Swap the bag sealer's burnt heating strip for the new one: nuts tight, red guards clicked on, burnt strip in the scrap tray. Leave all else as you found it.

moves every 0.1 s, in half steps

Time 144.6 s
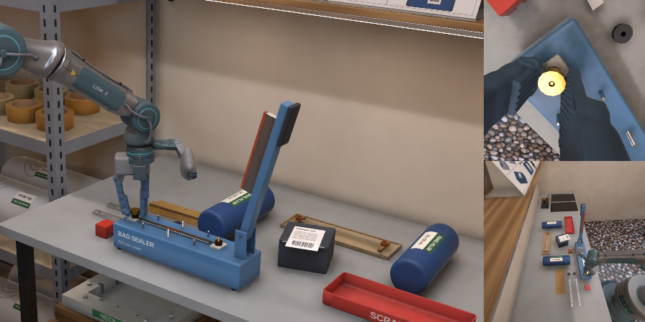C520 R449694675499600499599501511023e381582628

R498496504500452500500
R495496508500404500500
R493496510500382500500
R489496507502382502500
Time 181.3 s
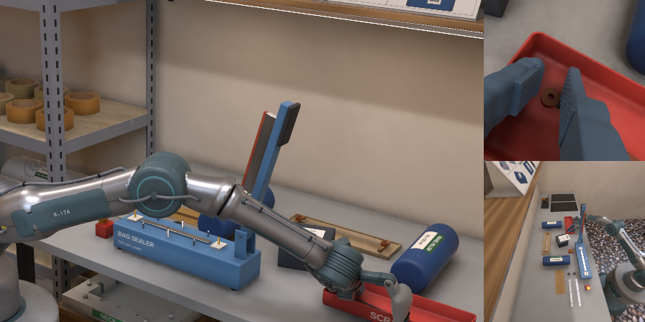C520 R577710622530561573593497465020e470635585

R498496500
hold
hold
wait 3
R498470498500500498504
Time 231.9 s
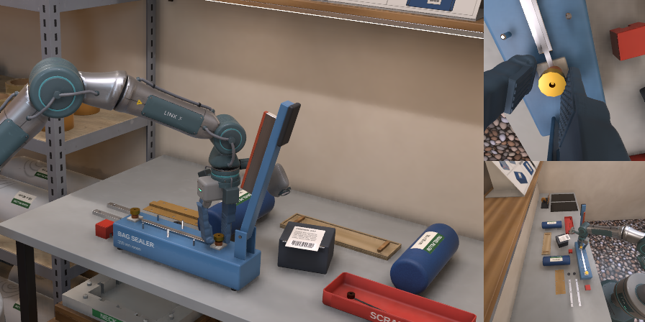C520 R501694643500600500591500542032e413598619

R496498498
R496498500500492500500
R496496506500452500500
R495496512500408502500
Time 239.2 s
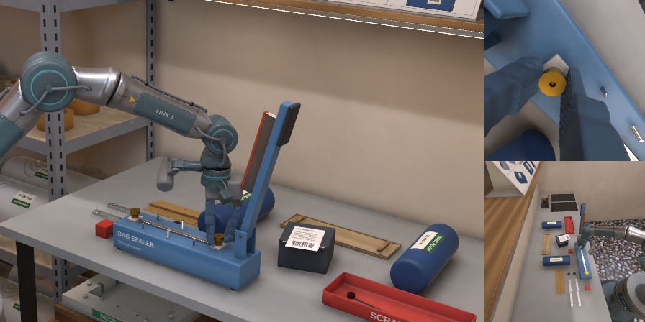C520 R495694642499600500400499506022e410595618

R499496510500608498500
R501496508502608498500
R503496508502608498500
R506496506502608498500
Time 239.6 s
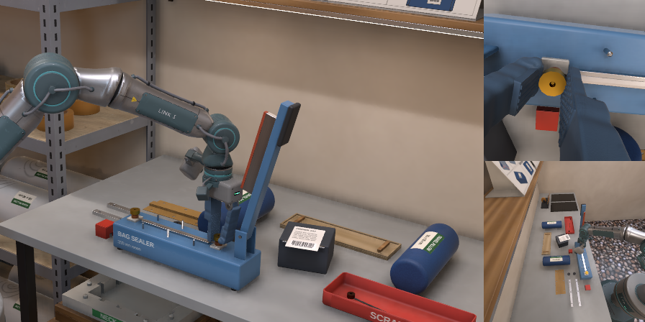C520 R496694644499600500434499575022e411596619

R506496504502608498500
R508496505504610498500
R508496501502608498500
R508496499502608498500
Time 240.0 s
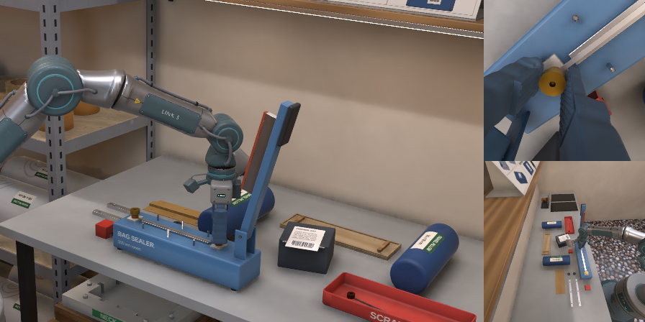C520 R498694644499600500506500600022e412598619

R506496496500608498500
R506496494500608498500
R505496492500606498500
R505496492500600498500
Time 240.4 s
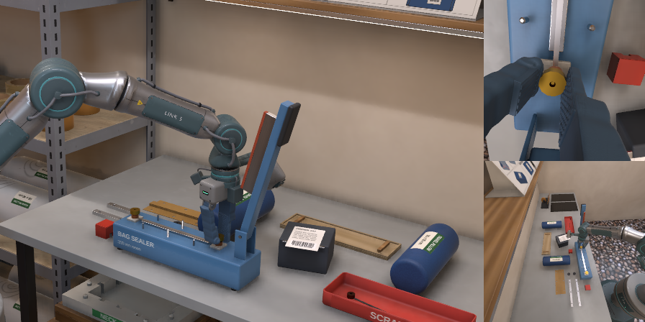C520 R500694643499600500575501566022e414599619

R500496494500564498500
hold
R498496500
hold
R498496500500500500510
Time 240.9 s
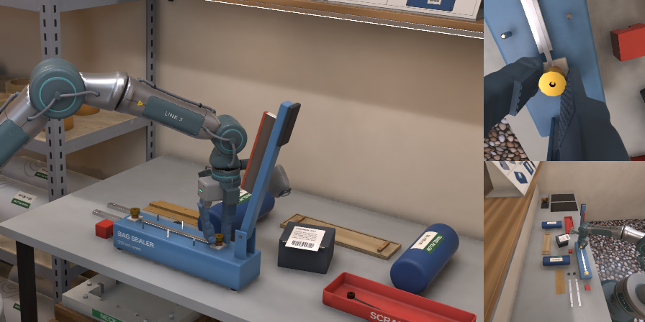C520 R501694643499600500590500543022e414599619

hold
hold
hold
R498498500500492500500
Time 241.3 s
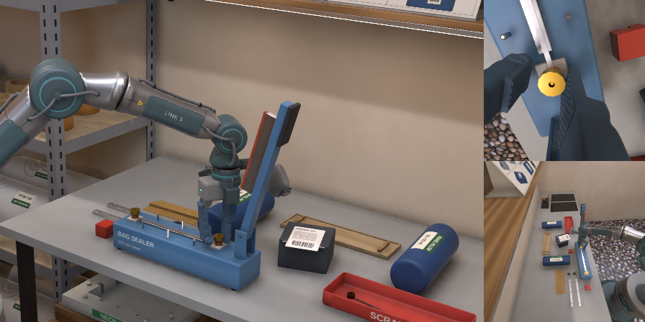C520 R501694643499600500591501543032e414599619

R498498504500454500500
R495496512500410498500
R491496511500386498500
R487496509500382500500
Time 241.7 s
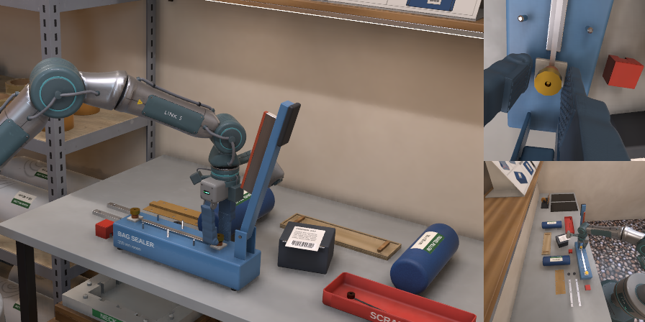C520 R500694645500600500555500583032e413599620

R484498505500384500500
R482498501500384500500
R482496497500384500500
R482496495500384502500
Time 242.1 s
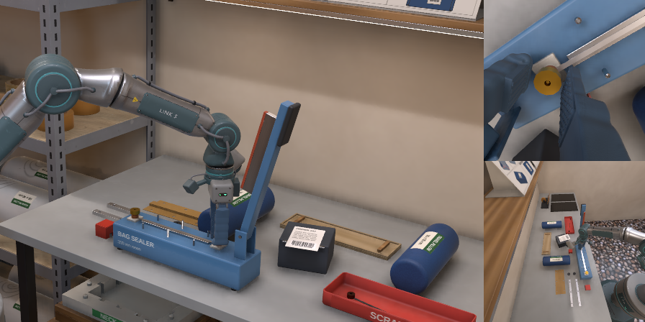C520 R497694645500600500474500596032e411597620

R485498491500384502500
R487496489500384500500
R489496487500384500500
R491496485500384500500
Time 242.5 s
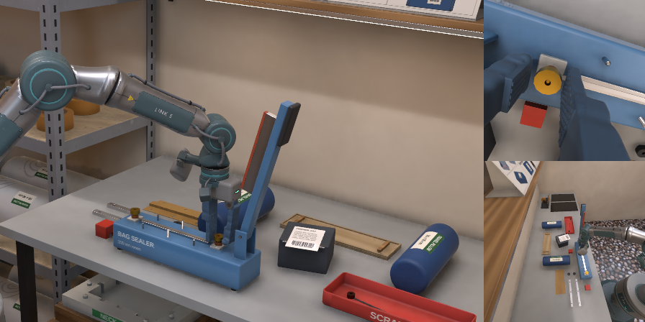C520 R495694643500600500410500544032e409595619

R493498483500384502500
R497498484500388502500
R501498490500414500500
R504498494498444500468
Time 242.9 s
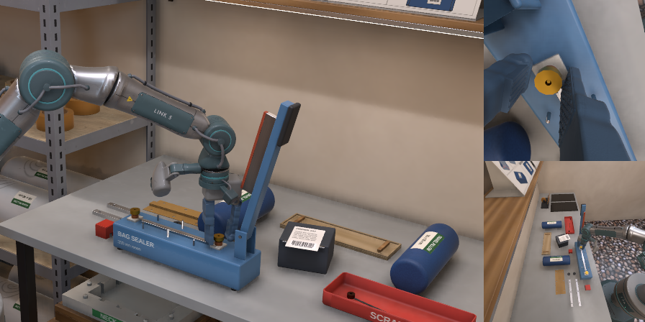C520 R495694641499600501405499469032e409594617

R502496496498474500500
hold
hold
R496496498500500500500
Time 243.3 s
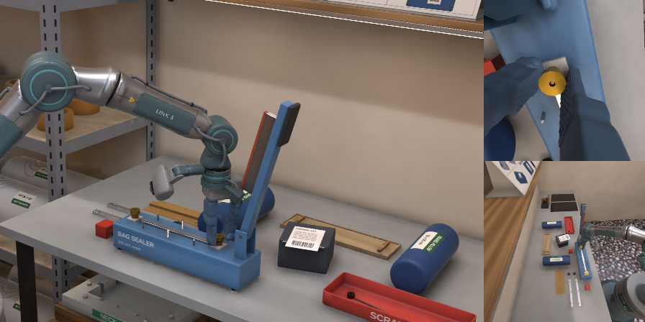C520 R495694641499600500409499458022e410595617

hold
R494496500500508498500
R494496504500544498500
R495496508500584500500
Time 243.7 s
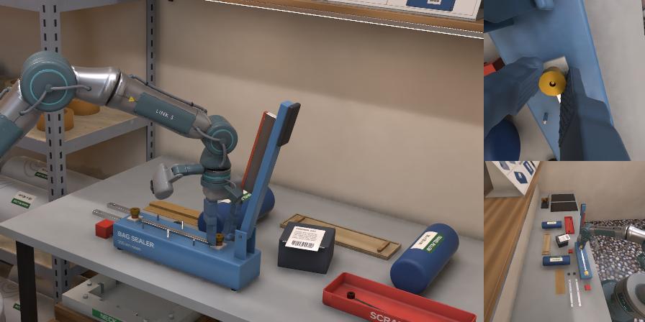C520 R495694641499600500405499469022e410595618

R495496510502604500500
R497496510502608500500
R499496510502608500500
R501496508500608498500
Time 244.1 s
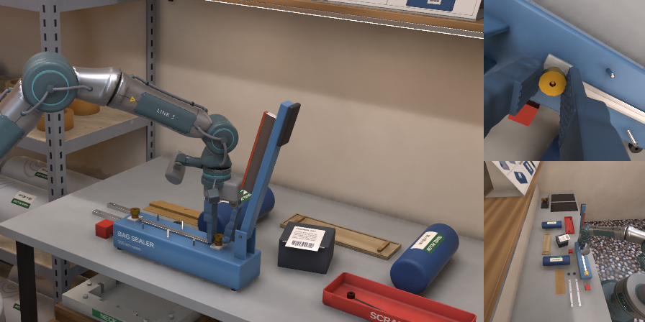C520 R496694643499600500410499544022e410596619

R503496508500608498500
R506496506500608498500
R506496504500608498500
R508496505504608498500
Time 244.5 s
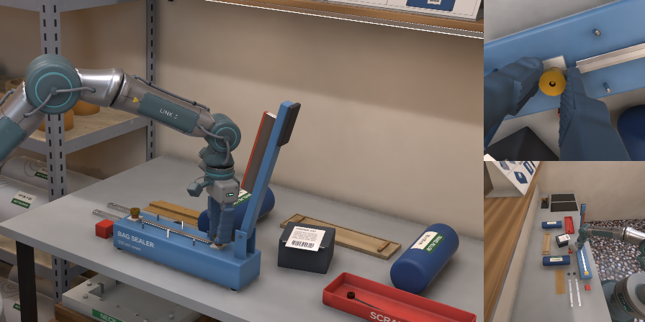C520 R497694644499600499468501595022e412597620

R508496501502608498500
R508496499502608498500
R506496496502608498500
R506496494500606498500
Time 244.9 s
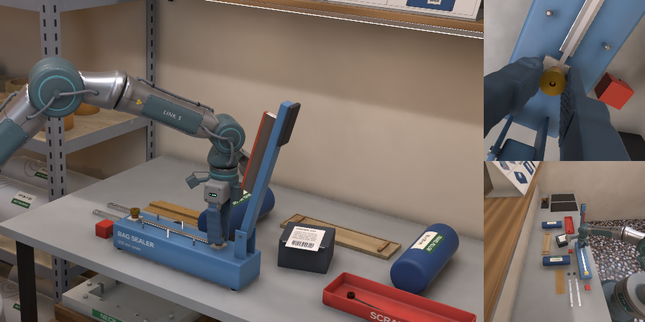C520 R500694644499600500544501590022e413598619

R505496492500606498500
R503496492500600498500
R500496496500564498500
R498496498500524498500
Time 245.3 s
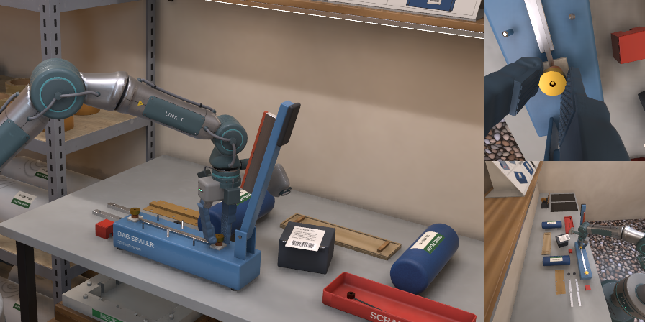C520 R501694643499600500590501544022e414599619

R498496500
hold
R498496500500500500510
hold
hold
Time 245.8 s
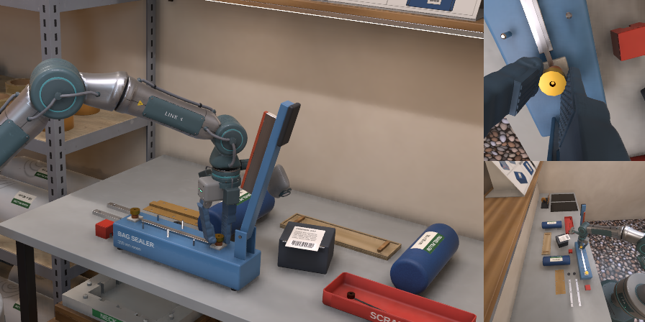C520 R501694643499600500591501542026e414599619

hold
hold
hold
R498498500500492500500
R498498506500452498500
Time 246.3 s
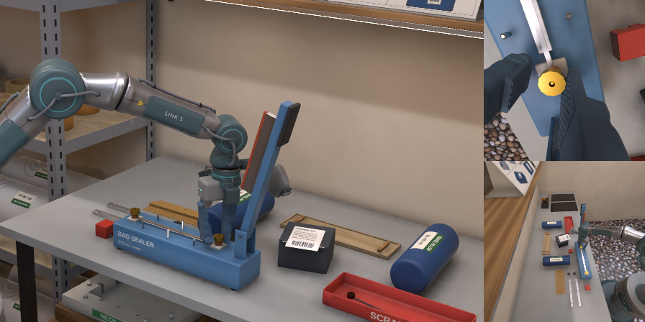C520 R501694643499600500590501544032e414599619

R495498512500408498500
R491496511500388500500
R487496509500384500500
R484496505500382500500
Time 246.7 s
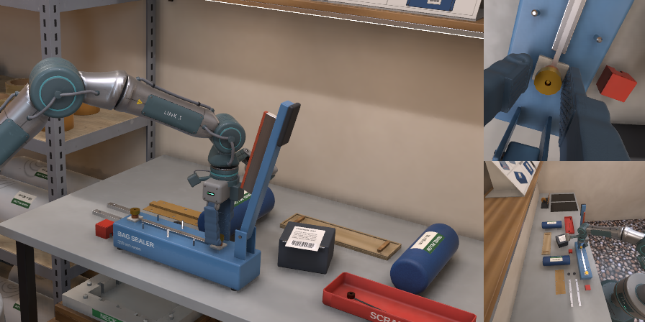C520 R500694645500600500537500593032e413598620

R482496501500382500500
R482496497500384500500
R482498495500384502500
R484498493500384502500
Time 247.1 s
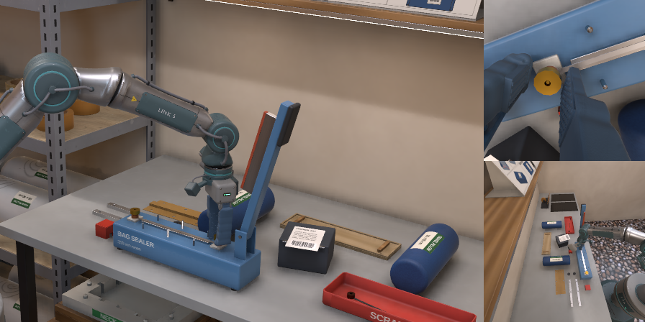C520 R496694645500600500453500589032e411596620

R487496489500384502500
R489496485500384500500
R491496485500384500500
R493498485500384502500
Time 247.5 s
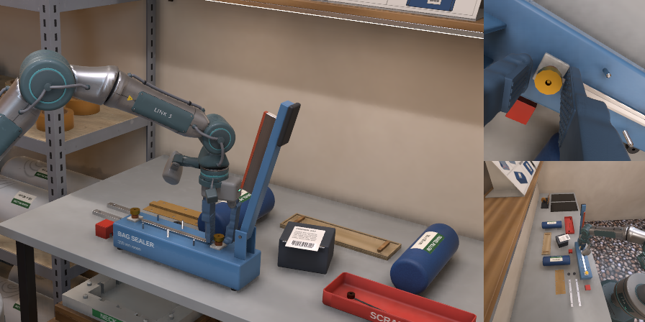C520 R494694643500600500403500523032e409594618

R497498486500388502500
R501498488500414500500
R503498492500446500468
R502498496498474500500
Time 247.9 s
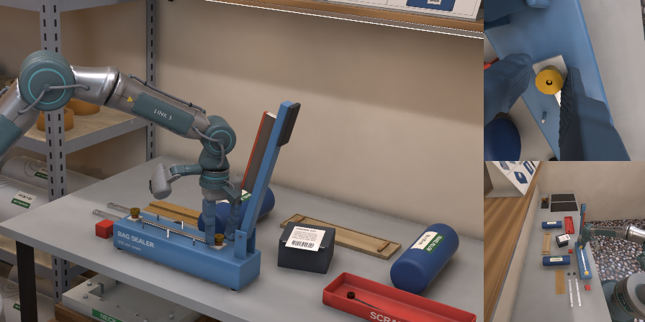C520 R495694641499600501408499461032e409595617

hold
R498496500
hold
hold
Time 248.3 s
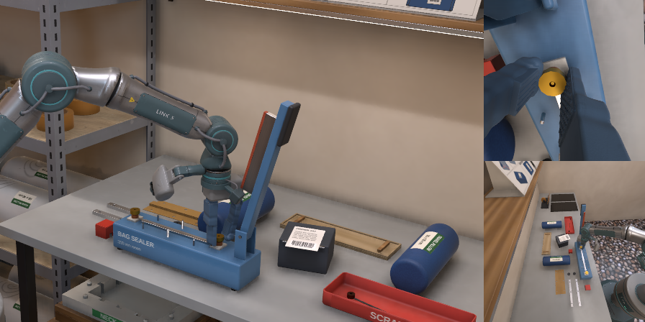C520 R495694641499600500410499457022e410595618

R494496500502508500500
R496496504502544498500
R495496508500584498500
R495496510500604500500
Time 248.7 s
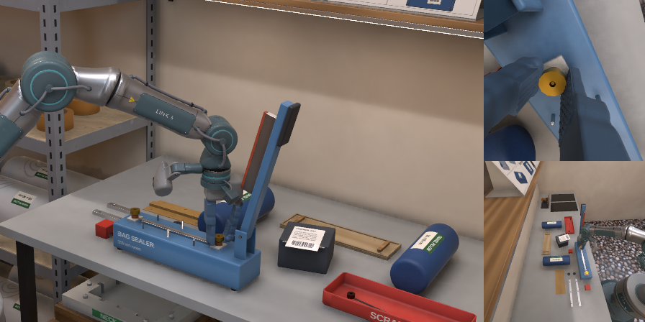C520 R495694641499600500401499486022e410595618

R497496510502608500500
R499496510502608500500
R501496508502610498500
R503496508502610498500
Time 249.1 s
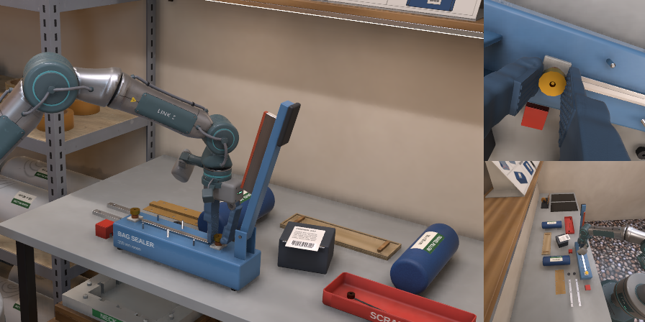C520 R496694643499600500420499560022e411596619

R506496506500608498500
R506496504500608498500
R508496505504610498500
R506494500504610498500
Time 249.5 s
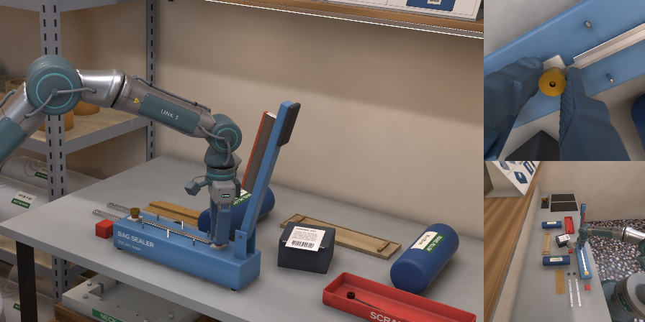C520 R498694644499600499486500599022e412597620

R506496498502608498500
R506496496502608498500
R506496494500608498500
R505496492500608498500
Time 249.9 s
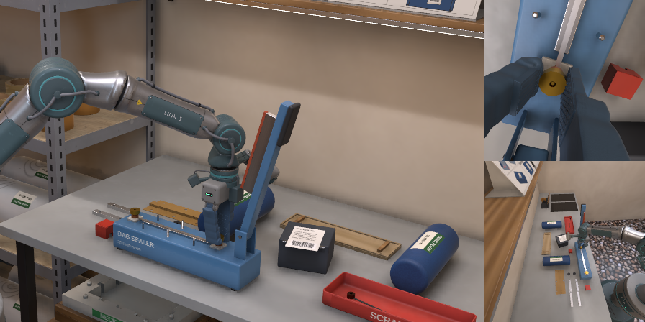C520 R500694644499600500560501580022e414599619

R503496492500602498500
R500496496500564498500
R498496498500524498500
hold
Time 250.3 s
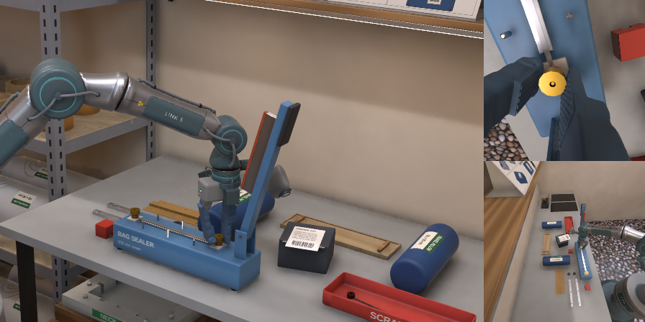C520 R501694643499600500591501542022e414599619

hold
R498496500500500500510
hold
hold
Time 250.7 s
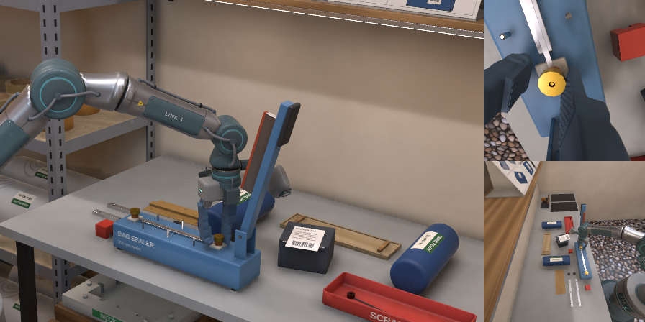C520 R501694643499600500591501542032e414599619

R498496500
R498496500500492500500
R498496506500452500500
R495498512500410500500
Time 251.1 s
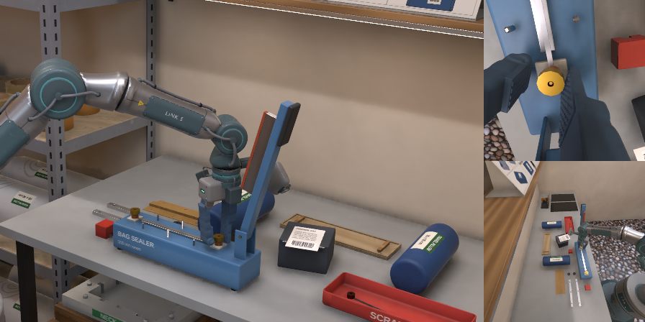C520 R501694644499600500579501562032e414599619

R491498511500388498500
R487498509502382500500
R484494505502382500500
R482496501500384500500
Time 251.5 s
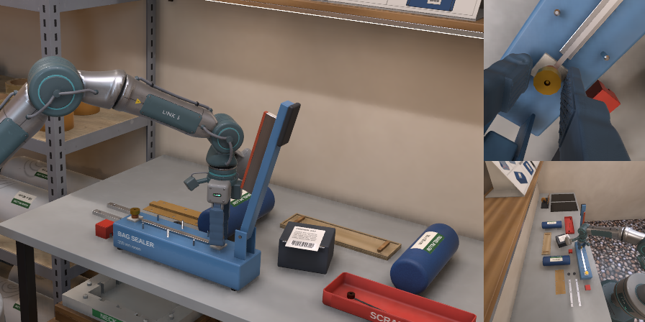C520 R498694646500600500505500600032e413598620

R482496497500384500500
R482498495500384500500
R485498491500384502500
R487496489500384502500
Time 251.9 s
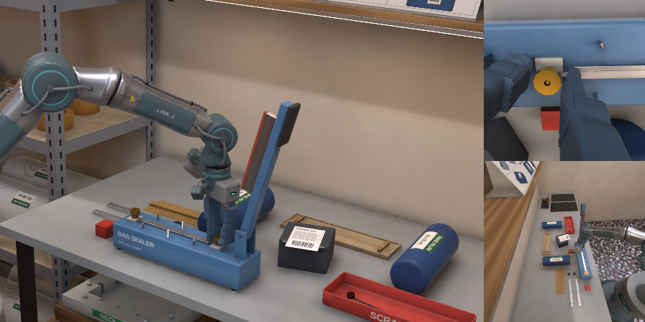C520 R495694644499600500428500570032e410596619

R489496487500384500500
R491496485500384500500
R493496483500384500500
R497498484500388502500
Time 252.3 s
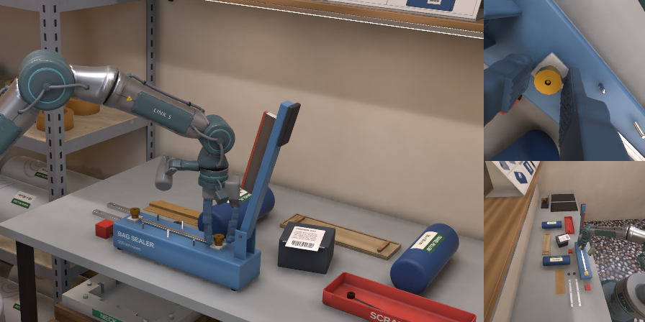C520 R494694641499600501400500492032e409594618

R501498488500414500500
R504498494498444500468
R502498498498474500500
hold
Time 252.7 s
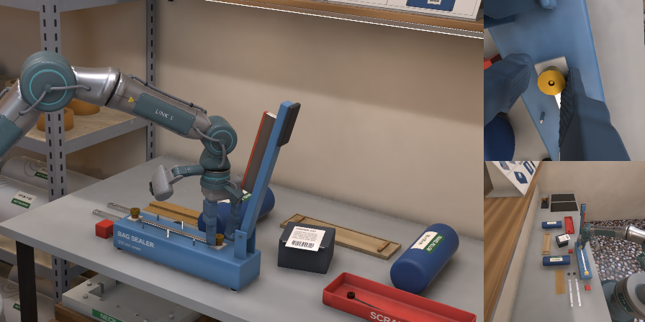C520 R495694641499600500409499457028e410595617

R498496498500500500500
hold
hold
R496496498500508500500
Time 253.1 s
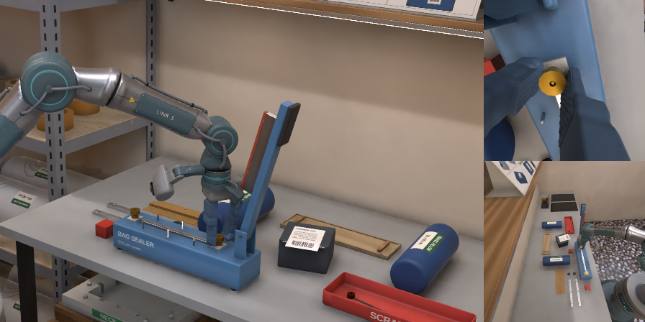C520 R495694641499600500409499458022e410595617

R496496502500544498500
R496496506500584498500
R497496508500604500500
R497496510502608500500
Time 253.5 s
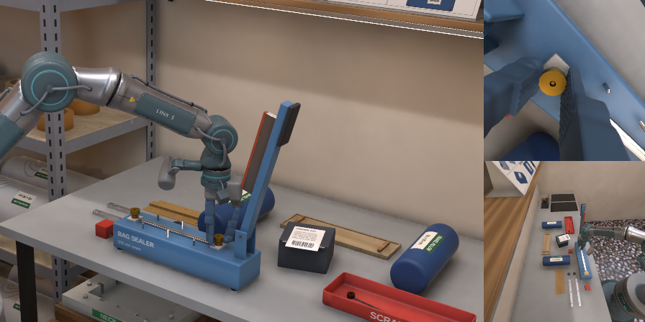C520 R495694642499600500401499515022e410595618

R499496508502610498500
R501496508502610498500
R504496506500608498500
R504496506500608498500
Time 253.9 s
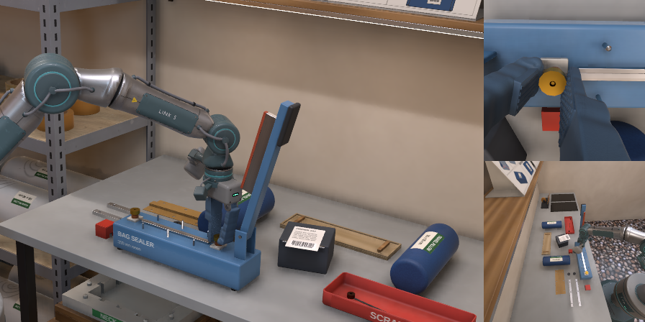C520 R497694644499600500441499581022e411596619

R506496504500610498500
R508496505504610498500
R506496500502608498500
R506496498502608498500
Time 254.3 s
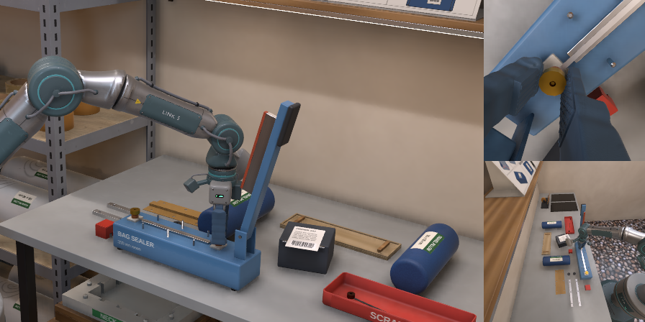C520 R499694644499600500515500599022e413598619

R506496496502610498500
R506496494500610498500
R504496494500608498500
R503496492500602498500
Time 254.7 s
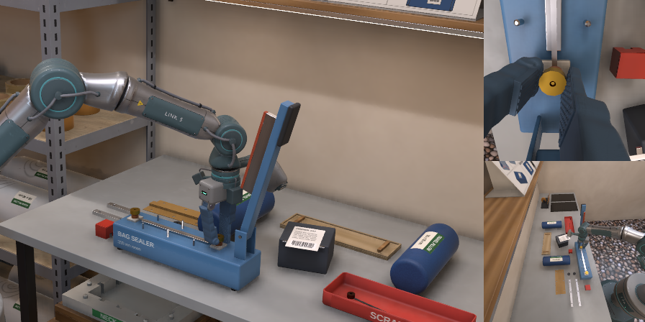C520 R501694643499600500580501559022e414599619

R500496496500566498500
hold
hold
hold
R498496502500500500510
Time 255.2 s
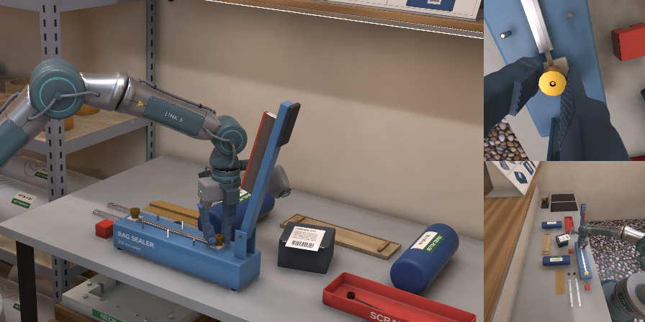C520 R501694643499600500590501543022e414599619

hold
hold
hold
R498496502500476498500
